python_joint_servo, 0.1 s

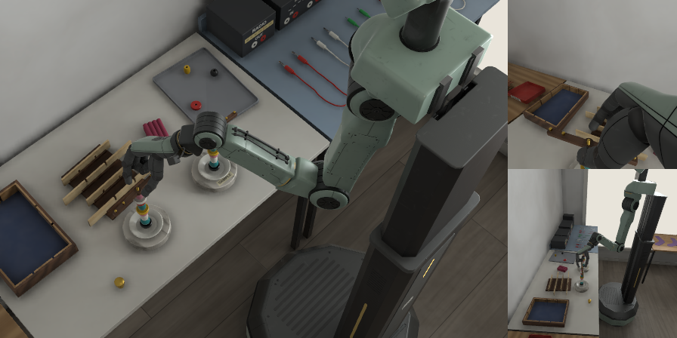R joints -37 1 126 4 -80 41, 455 359 244, -7 53 -85, 99 14 0, 20, tips 20 28 149, 20 82 150, 8 52 85, -13 49 76. Torso joints 701. Base. Camera -325 785 1726, 35 -38 -85, -71 -70 2
arm.servo_j([-0.647, 0.021, 2.204, 0.076, -1.398, 0.722])
arm.gripper.move(0.020)
arm.move_thumb(0.020, 0.028, 0.149)
arm.move_index(0.020, 0.082, 0.150)
arm.move_middle(0.008, 0.052, 0.085)
arm.move_ring(-0.013, 0.049, 0.076)
torso.move(0.701)
base.move(0.000, 0.000, 0.000)

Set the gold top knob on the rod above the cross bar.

arm.servo_j([-0.647, 0.039, 2.225, 0.076, -1.437, 0.723])
arm.gripper.move(0.023)
arm.move_thumb(0.020, 0.027, 0.149)
arm.move_index(0.020, 0.085, 0.150)
arm.move_middle(0.007, 0.053, 0.089)
arm.move_ring(-0.013, 0.049, 0.078)
